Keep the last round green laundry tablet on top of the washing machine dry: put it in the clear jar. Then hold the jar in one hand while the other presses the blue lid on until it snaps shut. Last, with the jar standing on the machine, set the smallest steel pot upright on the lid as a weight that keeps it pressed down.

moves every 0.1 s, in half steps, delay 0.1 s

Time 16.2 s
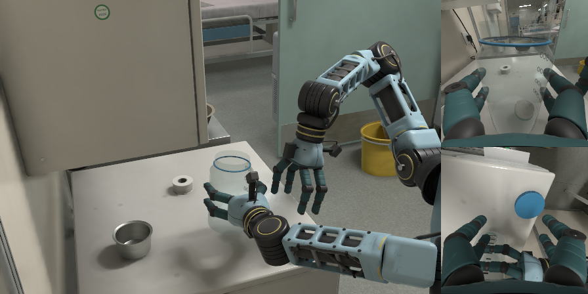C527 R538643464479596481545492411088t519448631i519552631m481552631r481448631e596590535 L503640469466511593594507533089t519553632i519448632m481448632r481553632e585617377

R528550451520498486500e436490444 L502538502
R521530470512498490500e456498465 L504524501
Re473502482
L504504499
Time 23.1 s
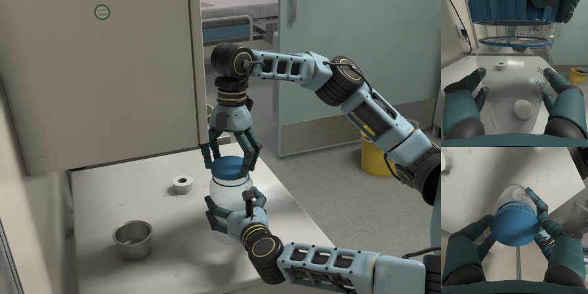C527 R502622471494599488588500453065t520461631i519542631m481542631r481460631e568593514 L503647470469507595595500531089t518553632i519448632m481447632r481552632e584624378

Ri502449481m502448481r502550481
R502498498i502449481m502448481r502550481
Ri502449481m502448481r502550481
Ri502449481m502448481r502550481
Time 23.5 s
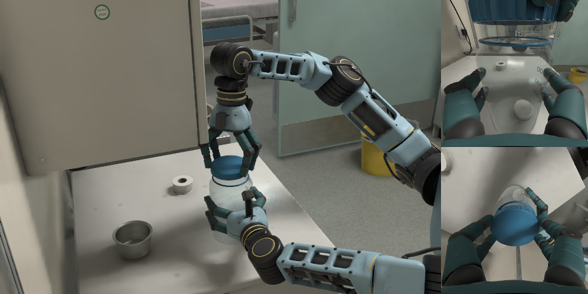C527 R502622471494599488588500453065t520461631i519542631m481542631r481460631e568593514 L503647470469507595595500531089t519553632i519447632m481447632r481552632e584624378

Ri502449481m502448481r502550481
R504500499i502449481m502448481r502550481
R504502499i502449481m502448481r502550481
R504504499i502449481m502448481r502550481
Ri502449481m502448481r502550481
Ri502449481m502448481r502550481
Ri502449481m502448481r502550481
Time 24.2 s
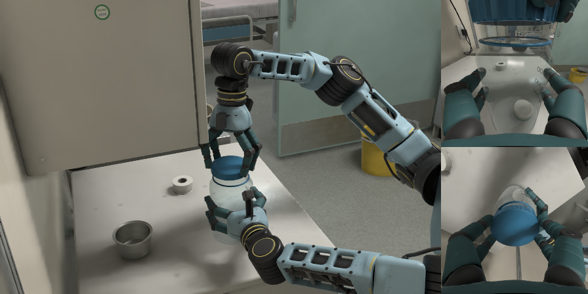C527 R502622471494599488588500453065t520461631i519542631m481542631r481460631e568593514 L503647470469507595595500531089t519553632i519448632m481447632r481552632e584624378

Ri502449481m502448481r502550481
R502500498i502449481m502448481r502550481
R500500500i502449481m502448481r502550481
R502500500i502449481m502448481r502550481
R504498499i502449481m502448481r502550481
R506498499i502449481m502448481r502550481
R508498499i502449481m502448481r502550481
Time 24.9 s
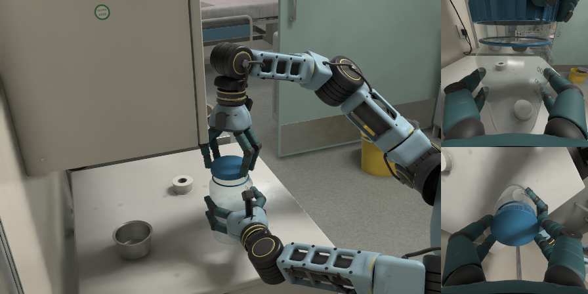C527 R502622471494599488588500453065t520461631i519542631m481542631r481460631e568593514 L503647470469507595595500531089t519553632i519448632m481447632r481552632e584624378

R505496495i502449481m502448481r502550481
R503498495i503449481m503448481r503550481
R503500495i503449481m503448481r503550481
R504504497i503449481m503448481r503550481
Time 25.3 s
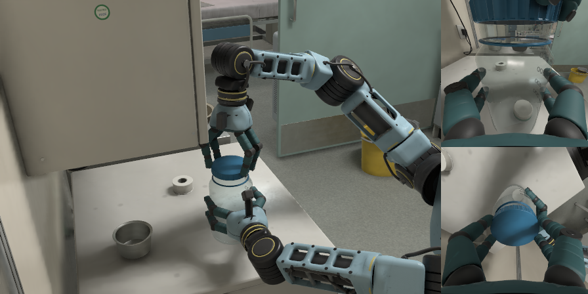C527 R503622471494599488588500453065t520461631i519542631m481542631r481460631e568593514 L503647470469507595595500531089t519553632i519447632m481447632r481552632e584624378

R504506499i503449481m503448481r503550481
R502506500i503449481m503448481r503550481
R502506498i503449481m503448481r503550481
R502506498i503449481m503448481r503550481
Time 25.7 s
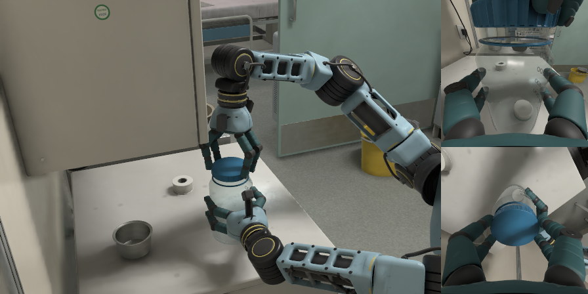C527 R503623471494599488588500453065t520461631i519542631m481542631r481460631e568593514 L503647470469507595595500531089t519553632i519447632m481447632r481552632e584624378

R504508497i503449481m503448481r503550481
R504510499i503449481m503448481r503550481
R504510499502500502500t498533491i503449481m503448481r503550481
R504512499i503449481m503448481r503550481
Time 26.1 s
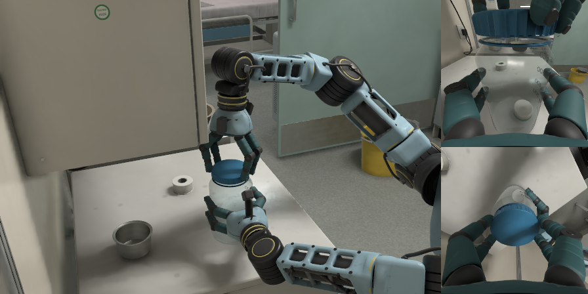C527 R503624471494599489588500453065t520461631i519542631m481542631r481460631e568593515 L503647470469507595595500531089t519553632i519447632m481447632r481552632e584624378

R504516499i503449481m503448481r503549481
R502518500502498502500i503449481m503448481r503549481
R500518500500500502500i503449481m503448481r503549481
R500518498498500500500i503449482m503448482r503549482
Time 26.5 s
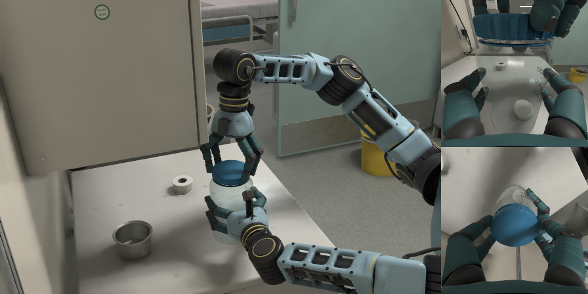C527 R503625471493599489589501453065t519460630i519541631m481542631r481460631e569593516 L503647470469507595595500531089t518553632i519447632m481447632r481552632e584624378

R500518498
R500518498498502498500
R498520500497502494500
R498522498497500492500
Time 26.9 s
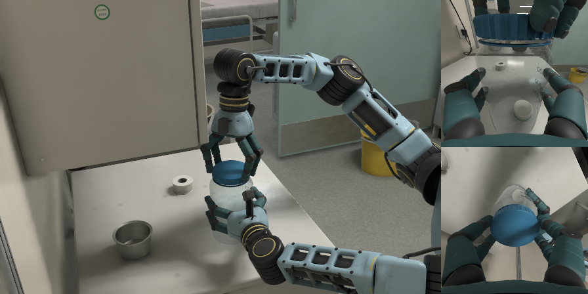C527 R503625471493599487588500453065t519460630i519541631m481542631r481460631e569594516 L503647470469507595595500531089t518552632i519447632m481447632r481552632e584624378

R498524498497500492500
R502500498500500502500
L502498498
hold
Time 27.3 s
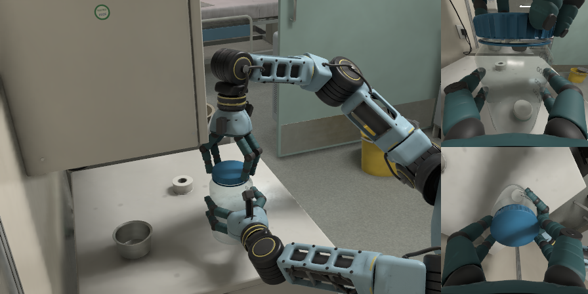C527 R503625471494599486588498453065t519460630i519541631m481542631r481460631e568594516 L503647470469507595595500531089t519552632i519447632m481447632r481552632e584624379

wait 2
Rt500526495i500460489m500459489r500539489
Rt500509499i500486499m500485499r500514499
Rt500499500i500501500m500501500r500499500
R502500500t500497500i500503500m500503500r500497500
Rt500496500i500504500m500504500r500495500
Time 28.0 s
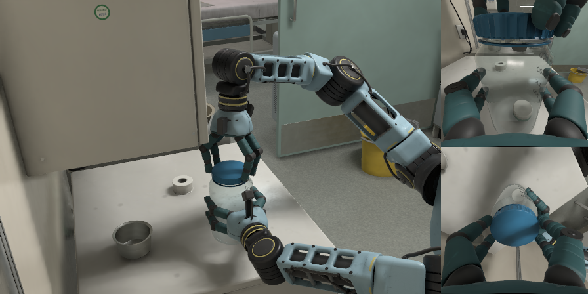C527 R503625471494599486588499453068t519459630i519543631m481544631r481458631e569594516 L503647470469507595595500531089t519552632i519447632m481447632r481552632e584624378

Rt500485500i500514500m500514500r500486500
Rt499484501m500514500r500486500
Rt500491501i500508500m500507500r500491500
Rt500499501i500501500m500500499r500498500
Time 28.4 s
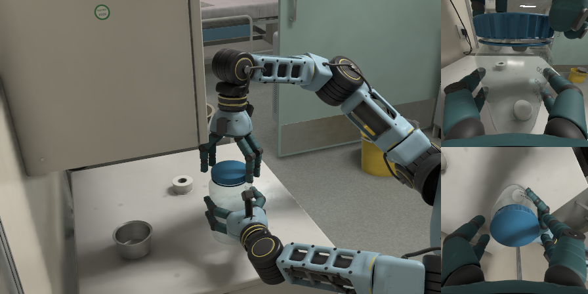C527 R502625471493599486588499453092t519445631i519554632m481555631r481447632e569594516 L503647470469507595595500531089t519552632i519447632m481447632r481552632e584624378

Rt500502500m500498500
hold
Rt500501500
R504494497
R506478499
R510460500
R523440502 L504492499500498500500
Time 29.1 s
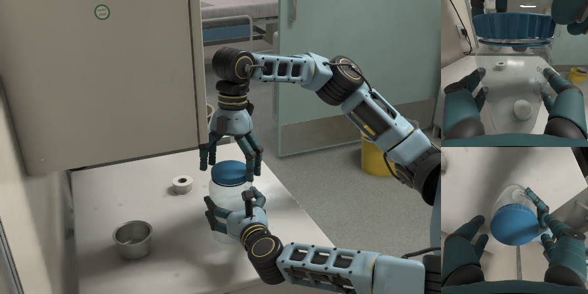C527 R503624471493599486588499453094t519445631i519555631m481555631r481445631e569593516 L503647470469507595595500531089t519552632i519447632m481447632r481552632e584624378

R539432502 L505486505500494500500
R559438500 L506472534500484500500m500525501r500476501
R569452499 L509466567500474500500
R556470497 L514472595500470500500
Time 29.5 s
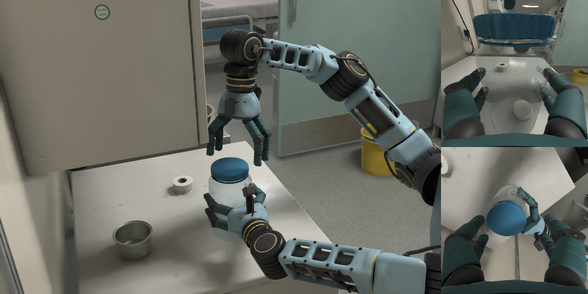C527 R508614471493599486588500453094t519445631i519555631m481555631r481445631e571590515 L503645472465507593594500535089t519552632i519447632m481447632r481552632e584623378

R536484498 L518488606500470500500
L517506599500476500500
L514518583500480500500
L514522558500484500500
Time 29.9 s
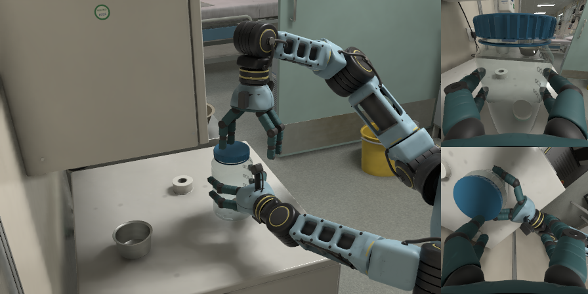C527 R514612471493599486588499453094t519445631i519555631m481555631r481445631e575589518 L504643488452507587587500548089t519552632i519447632m481447632r481552632e584625384

L512524536502486500500
hold
L505510505
hold
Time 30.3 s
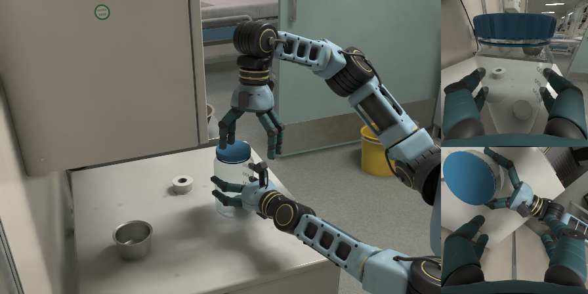C527 R514612471493599486588499453094t519445631i519555631m481555631r481445631e575589518 L505646494446507584584500554089t519552632i519447632m481447632r481552632e583636388

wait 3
Lt500487501i500520501m500519501r500482501
Lt500496501i500507501m500506501r500494501
Lt500501500i500499500m500499500r500501500
Lt500503500i500497500m500497500r500503500
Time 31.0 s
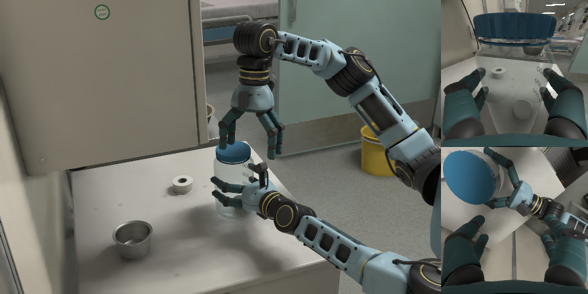C527 R514612471493599486588499453094t519445631i519555631m481555631r481445631e575589518 L505647494445507584584500555090t519553632i519447632m481447632r481553632e583638388

Lt500504500i500495500m500495500r500505500
Lt500512500i500488500m500488500r500511500
Li500490500m500490500
Lt500506499r500507499
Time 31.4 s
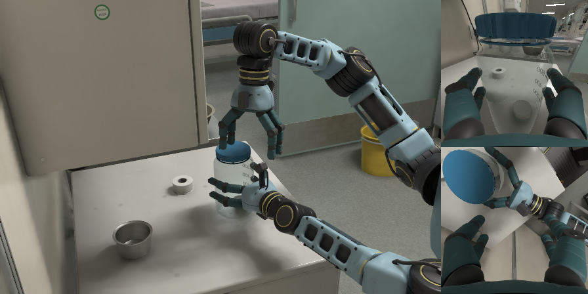C527 R514612471493599486588499453094t519445631i519555631m481555631r481445631e575589518 L505647494445507584584499555109t519563632i519438632m481438632r481561632e583638388

hold
hold
R497502496509492503500t500495500i500505500m500505500r500495500 L509500492
R492504491515482508500 L514498486
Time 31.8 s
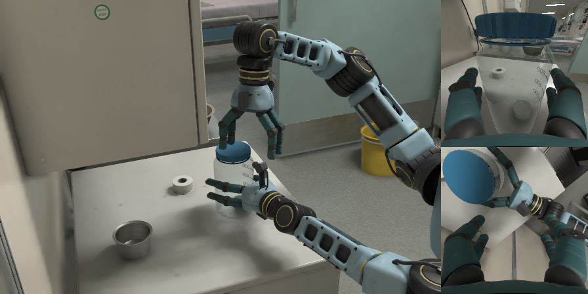C527 R514612471493599486588499453094t519445631i519555631m481556631r481445631e575589518 L505647494445507584584499555111t519566631i519434632m481434632r481566631e583638388

R494502487527470514500 L520498474
R503494481536460520500e500486474 L523496468
R519482479543452525500 L528494461
R534470476547446527500 L529494459
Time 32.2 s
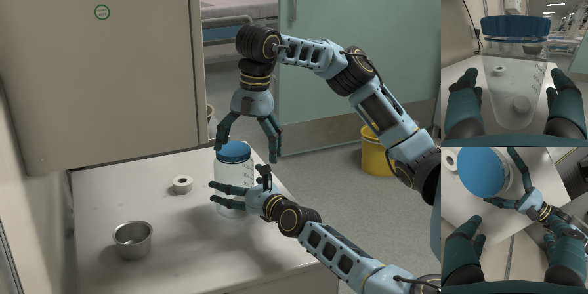C527 R512612470488599498594511468104t519440631i519560631m481560631r481440631e574587515 L507647490445507583584499555111t519566631i519434632m481434632r481566631e583642383

R543466477549442528500 L533494456
R543466477551442528500e526476487 L533494456
R534472476551442528500e517484491 L533494456
R521480478551442528500e509492494 L531494456
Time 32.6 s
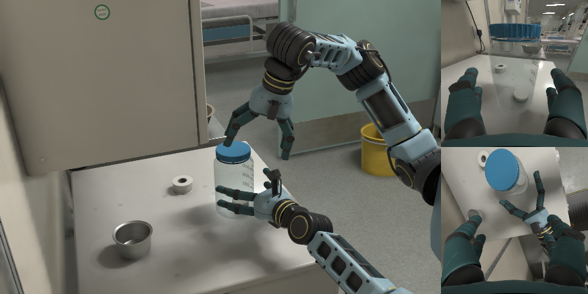C527 R518607467470594518595530502104t519440631i519560631m481560631r481440631e578583512 L512646484445507583584499555111t519566631i519434632m481434632r481566631e583648375

R500496478551442528500e501496496 L531496456
R478512477551442528500 L531498458
R450532478551442528500 L535500458
R426550480551442528500e470520501 L538504459
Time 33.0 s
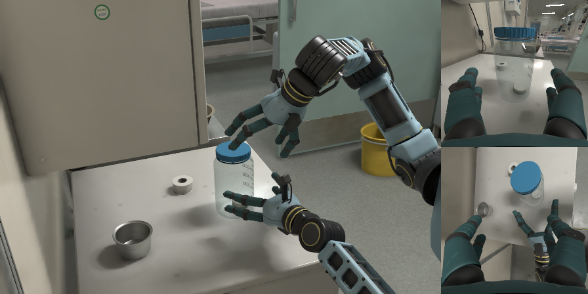C527 R517606464450581530584537540104t519440631i519560631m481560631r481440631e580582512 L516645477445507583584500555111t519566631i519434632m481434632r481566631e585652367

R404566482549444526500e452538504 L538508461
R390576484545448525500e433558509 L539510465
R382582485540452524500e425572511 L539512469
R378584486538454522500e430570508 L540512471
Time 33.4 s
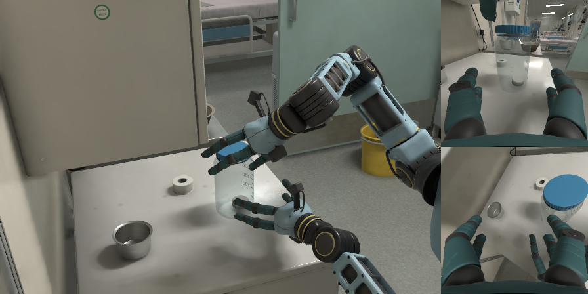C527 R501616461431565532563533570104t519440631i519560631m481560631r481440631e574586512 L522647471445507583584499555111t519566631i519434632m481434632r481566631e587657360

R376586488536456522500e441562502 L538512473
R376586488536458522500e453552496 L538512473
R377588490536458522500e458548491 L538512475
R379586490536456522500e459548487 L536514474
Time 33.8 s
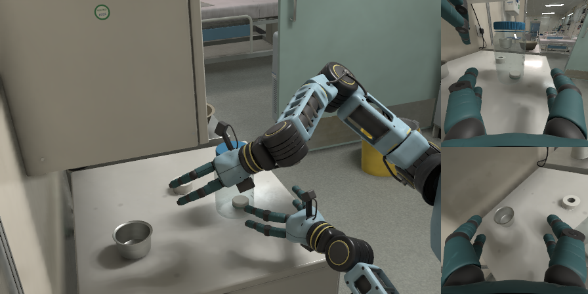C527 R482628459418551526542523588104t519440631i519560631m481560631r481440631e564596512 L527649467445507583583500555111t519566631i519434632m481434632r481566631e590661355

R387582491536456520500e463546488 L536514474
R397572491536458520500e467544487 L536512474
R420556493531464517500 L532510476
R444540495525470514500 L527506481
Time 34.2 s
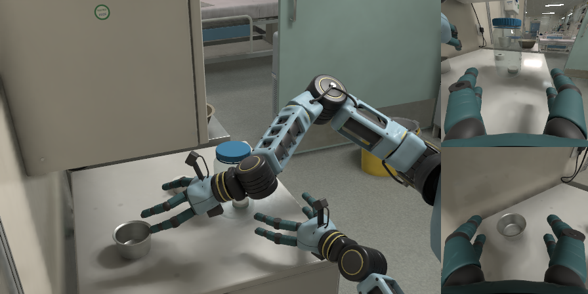C527 R464640457409538515519508598104t519440631i519560631m481560631r481440631e559603510 L532651463445507583583499555111t519566631i519434632m481434632r481566631e594665351

R467522497516480509500
L511502494498500500500
R494504501
R500500500500498502500
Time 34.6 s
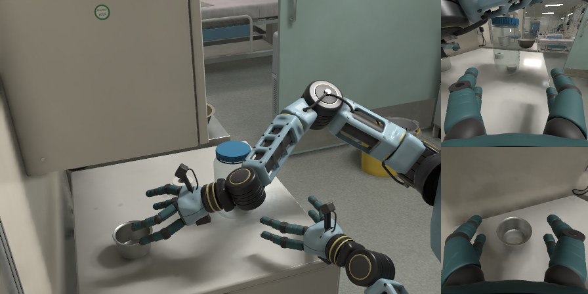C527 R458644457406533508509499600104t519440631i519560631m481560631r481440631e557606510 L535652462445507583584500555111t519566631i519434632m481434632r481566631e596667348

R502500500
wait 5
L500498500
hold
hold
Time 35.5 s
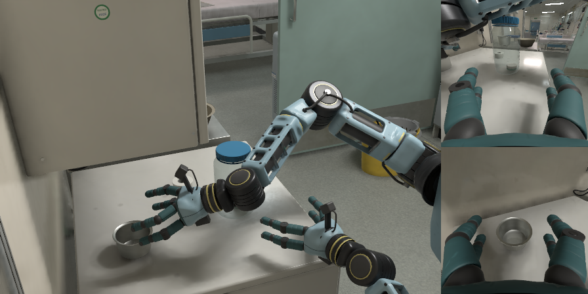C527 R458644457406532508508499600104t519440631i519560631m481560631r481440631e557606510 L535652462445507583584500555111t519566631i519434632m481434632r481566631e596667348

hold
R490510500t500503500i500497500m500497500r500503500
R478522502t500509502i500487503m500487503r500513503
R468538501t500502500i500498500m500497500r500503500 L502500498
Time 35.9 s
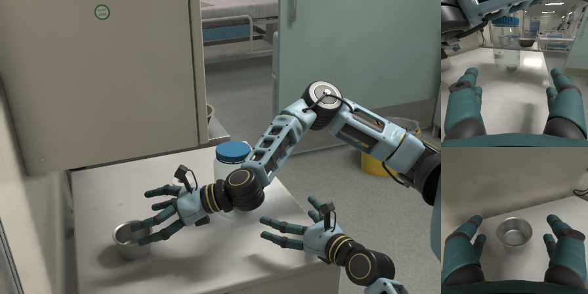C527 R458644457406532508508499600103t519441631i519559631m481560631r481440631e556606510 L535652462445507583584500555111t519566631i519434632m481434632r481566631e596666348

R462544502t500510501i500484502m500484502r500516502 L502500498
R466546502t500498499i500504499m500504499r500496499
R470542501t500497499i500505498m500505498r500495498
R476534502m500508498
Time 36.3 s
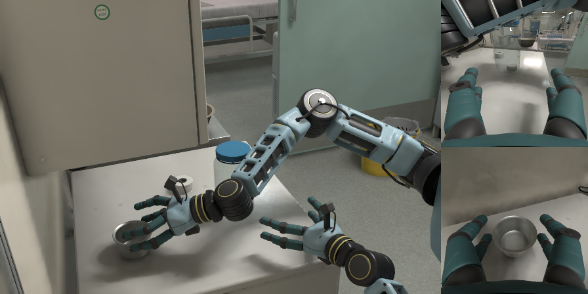C527 R451652457406532508508499600088t519447632i519551633m481551633r481449633e554610506 L535652461445507583583500555111t519566631i519434632m481434632r481566631e596666348

R482526501
R490516500
hold
hold
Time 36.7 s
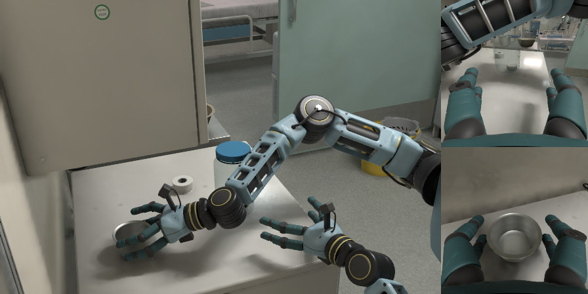C527 R448656457406532508508499600097t519444631i519557631m481557631r481443631e552612504 L535652461445507583583500555111t519566631i519434632m481434632r481566631e596666348

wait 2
Rt500512500i500488500m500489500r500512500
hold
Rt500511500i500488500m500489500r500512500
Rt500511500i500488500m500489500r500512500
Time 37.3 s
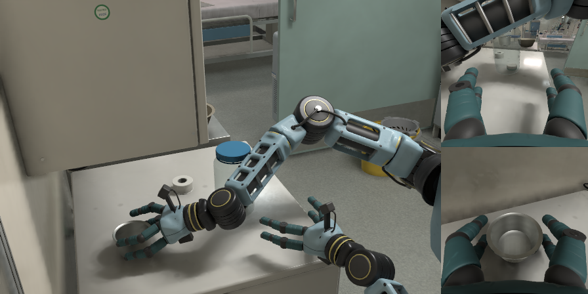C527 R448656457406532508508499600086t519450631i519552631m481552631r481448631e552613504 L535652461445507583584500555111t519566631i519434632m481434632r481566631e596666348

Rt500511500i500488500m500489500r500512500
Rt500505500i500495500m500490500r500505500
Rt500504500i500495500m500501500r500499500
Ri500496500m500496500r500505500
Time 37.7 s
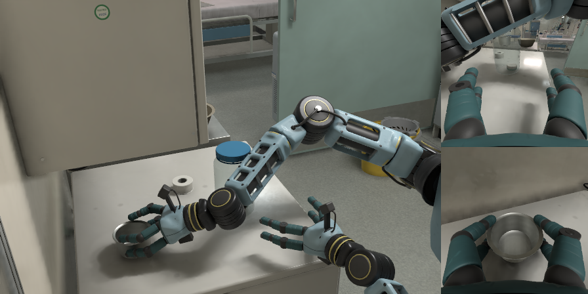C527 R448656457406532508508499600059t519463631i519538631m481542631r481459631e552613504 L535652461445507583584500555111t519566631i519434632m481434632r481566631e596666348

Rt500509499i500486499m500486499r500516499
Rt500515497i500477495m500474496r500528496
Rt500517495i500473492m500468493r500533492
Rt500493501i500509501m500492500r500506500
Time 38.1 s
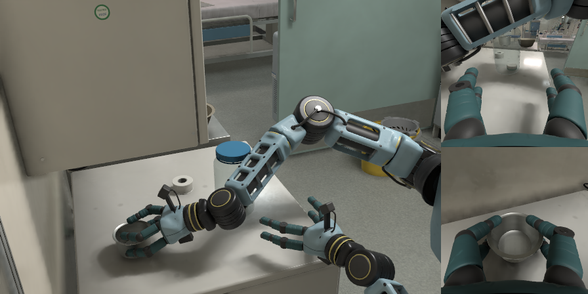C527 R448656457406532508508499600030t519476629i519521629m481541631r481461631e552613504 L535652461445507583584500555111t519566631i519434632m481434632r481566631e596666348

Rm500491499r500506499
Rm500490500r500508500
Rm500489499r500510499
Rm500488499r500511499
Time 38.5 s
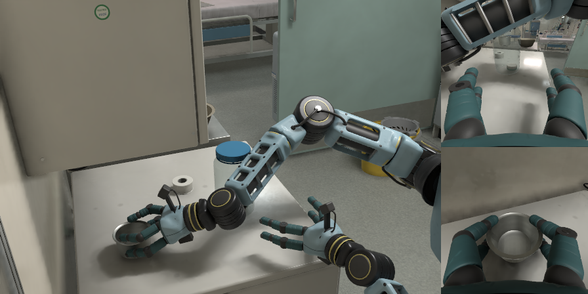C527 R448656457406532508508499600048t519467631i519531631m481541631r481459631e552613504 L535652461445507583584500555111t519566631i519434632m481434632r481566631e596666348

Rm500487499r500513499
Rm500486499r500514499
Rm500484499r500515499
Rm500483498r500516499
Rm500482498r500517499
Rm500482498r500518498
Rm500481498r500520498
R510484498500502500500m500480497r500521497
R522458496500504500500m500479497r500522497
R543428493500508500500m500478497r500523497
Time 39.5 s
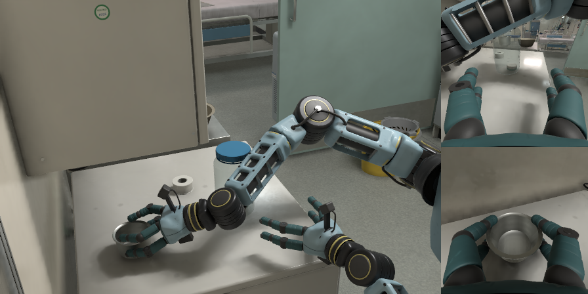C527 R448656457406532508508499600053t519466631i519534631m481540631r481460631e552613504 L535652462445507583584500555111t519566631i519434632m481434632r481566631e596666348

R569406490500510500500m500477496r500524496e528454520
R591396489500510500500m500476496r500525496
R608394492500510500500m500475496r500526496
R617396496500510500500m500474495r500527495e541456538
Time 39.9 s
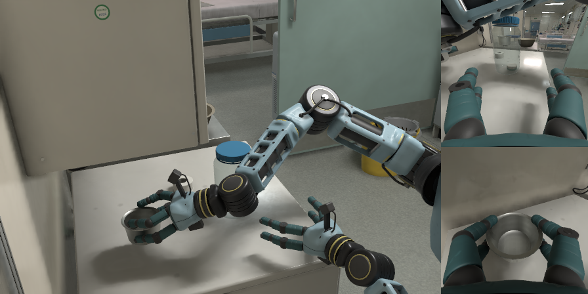C527 R456644456406532512512500599053t519466631i519534631m481540631r481460631e556606507 L535652461445507583584500555111t519566631i519434632m481434632r481566631e596666348

R624400501502510500500m500473495e538468544
R627402509502512500500m500472495r500528495e540472544
R629404517502512500500m500471494r500529494e544470543
R627406529500512500500m500470494r500530494
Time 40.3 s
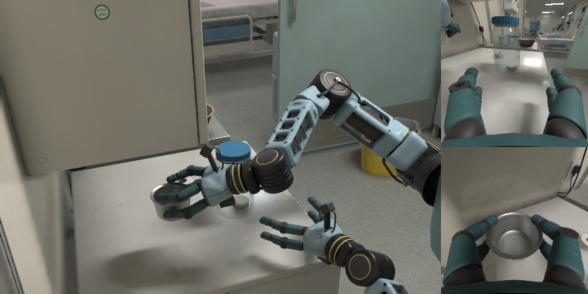C527 R474629456407532516517499599053t519466631i519534631m481540631r481460631e562600514 L535652461445507583584500555111t519566631i519434632m481434632r481566631e596666348

R624410540500512500500r500531494
R619414557500512500500m500468493r500532493
R610420577502514500500r500533493
R594432598502516500500m500467492r500534492
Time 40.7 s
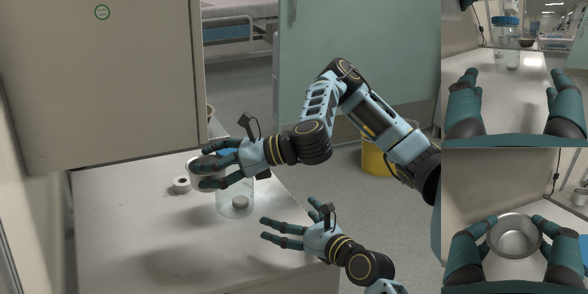C527 R491617460408532521522500598053t519466631i519534631m481540631r481460631e570595522 L535652461445507583584500555111t519566631i519434632m481434632r481566631e596666348

R573446620502518500500m500466492r500535492
R546464628500518500500m500465491r500536491
R521484626500518500500m500464491
R504502609500516498500m500463490r500537490
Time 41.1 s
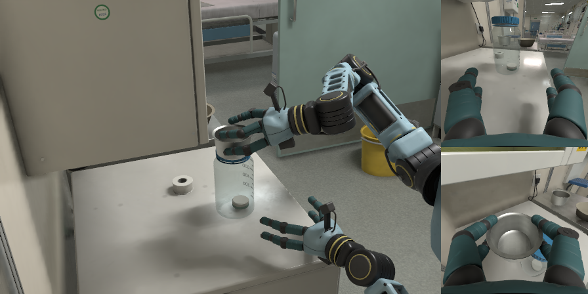C527 R505606478410532528530499595053t519466631i519534631m481540631r481460631e580598534 L535652461445507583584500555111t519566631i519434632m481434632r481566631e596666348

R494516582502516500500r500538490
R493520554502512500500m500462490r500539489
Rm500461489r500540489
R500506512500504500500m500460489r500540488
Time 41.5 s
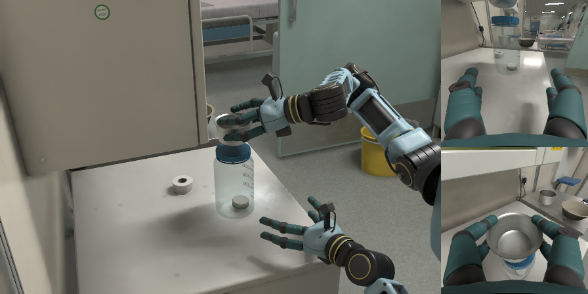C527 R505608493412532535537499593053t519466631i519534631m481540631r481460631e583606542 L535652462445507583584500555111t519566631i519434632m481434632r481566631e596666348

Rm500459488r500541488
hold
Rm500458487r500542487
Rr500543487
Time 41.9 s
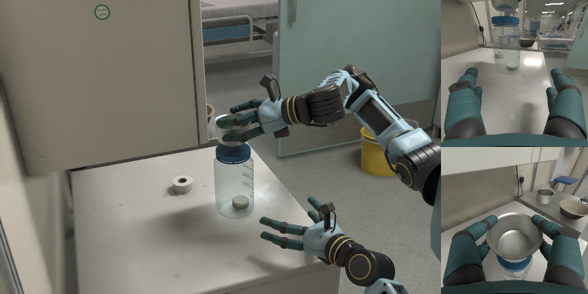C527 R505609495413532537538499592053t519466631i519534631m481540631r481460631e583607542 L535652461445507583584500555111t519566631i519434632m481434632r481566631e596666348

R502502498m500457487
R502510498m500456487r500544487
R504518497m500456486r500544486
R504520497
R504518499
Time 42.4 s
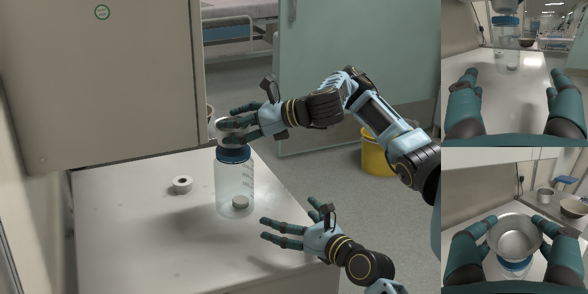C527 R504611495413532537539499592053t519466631i519534631m481539631r481460631e583608542 L535652461445507583584500555111t519566631i519434632m481434632r481566631e596666348

R502516500
R502512500
hold
hold
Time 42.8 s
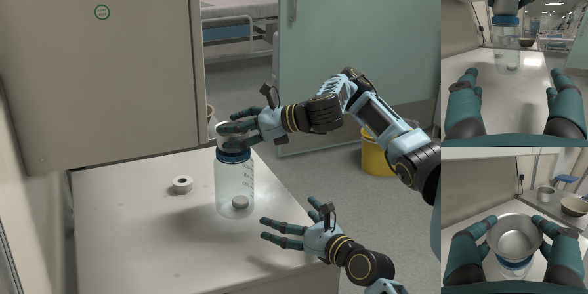C527 R504613495413532537539499592053t519466631i519534631m481539631r481460631e583609543 L535652462445507583584500555111t519566631i519434632m481434632r481566631e596666348

hold
R504498497t500492500i500508500m500462490r500538490
Rt500480500i500520500m500473497r500527497
Rt500473500i500528500m500485505r500515505
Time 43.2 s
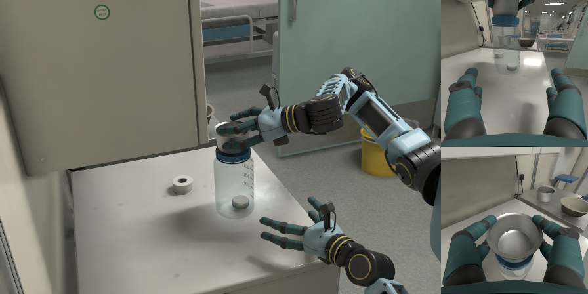C527 R504614495413532537539499592056t519464631i519536631m481539631r481460631e583609543 L535652462445507583584500555111t519566631i519434632m481434632r481566631e596666348

Rm500490506r500510506
Rt500489499m500494505r500506505
Rm500498502r500502502
Rm500503501r500497501
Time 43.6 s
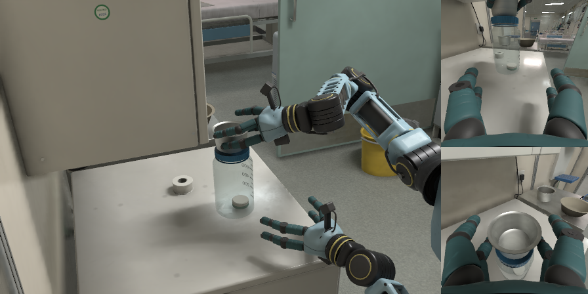C527 R505613494413532537538499592110t519437631i519563631m481541637r481459637e583609543 L535652461445507583584500555111t519566631i519434632m481434632r481566631e596666348

Rt500499500m500507500r500493500
Rm500511498r500489498
Rm500517495r500483495
Rm500516494r500484494
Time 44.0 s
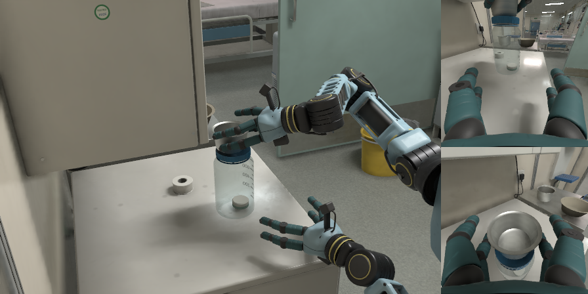C527 R504614495413532537539499592112t519436631i519564631m481549637r481451637e583609543 L535652462445507583584500555111t519566631i519434632m481434632r481566631e596666348

Rm500512495r500488495
Rr500493497
R504496499t500499500i500501500m500504499r500496499
R511486496
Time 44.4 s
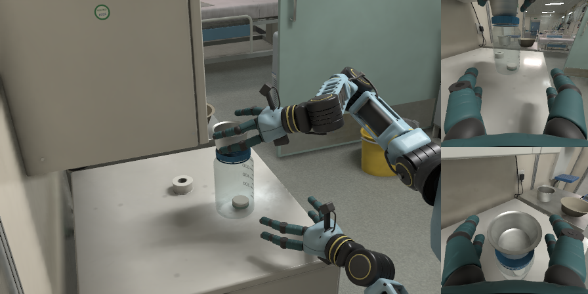C527 R504614495413532537539499592112t519436631i519564631m481563631r481437631e583609543 L535652462445507583584500555111t519566631i519434632m481434632r481566631e596666348

R519474493i500501500
R530456487r500499500e503480491
R540442483e504474487
R547432480
